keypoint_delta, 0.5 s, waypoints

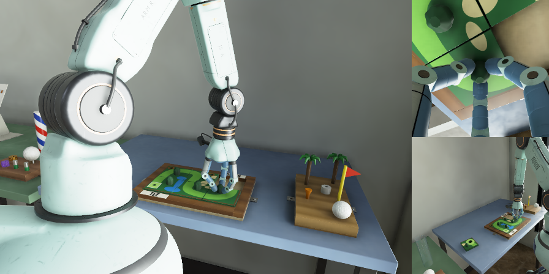R 54 368 727, -1 100 1, 97 1 23, 15, tips 0 -15 146, 13 7 147, -14 8 146. Base. Camera 410, 1 29 96, 100 -4 0

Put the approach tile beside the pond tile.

R500494500470500493530501507t500484500i514509500m487508500 B500500500
